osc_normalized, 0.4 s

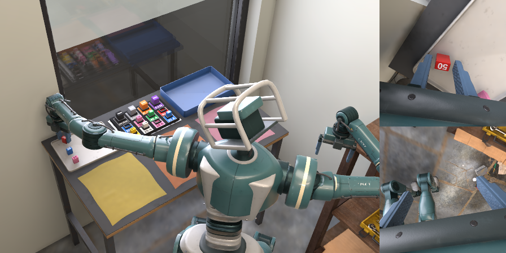R 327 -321 153, 0 0 -100, -1 -100 0, 110. L 161 786 32, 1 -1 -100, -16 -99 1, 37. Base. Camera -1021 -112 1493, 69 19 -70, 30 -95 3

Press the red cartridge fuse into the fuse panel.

[0.000, 0.000, 0.000, 0.000, 0.000, 0.000, -1.00, 0.002, 0.000, -0.006, 0.000, 0.000, 0.000, 0.33, 0.000, 0.000, 0.000]
